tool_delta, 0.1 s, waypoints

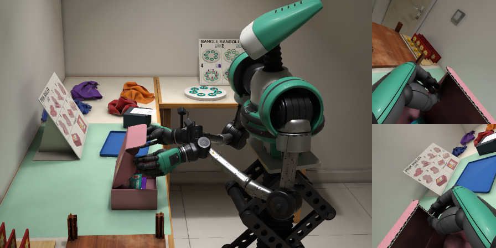R -160 716 1755, -91 25 -34, -35 0 94, 0, tips 14 39 124, 20 55 126, 5 54 125, -13 56 120, -27 60 109. L -136 718 1574, -92 25 29, 30 1 95, 7, tips 15 -37 124, 20 -61 128, 5 -56 125, -12 -56 120, -27 -51 109. Base. Camera 1688, 1 35 94, 100 -3 0

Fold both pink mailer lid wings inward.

R487493496502499500499t500518493i499482493m500489494r500501500l500500500 L487508498497499500493t500479491i499527489m500505498r500501500l500500500 B500500500
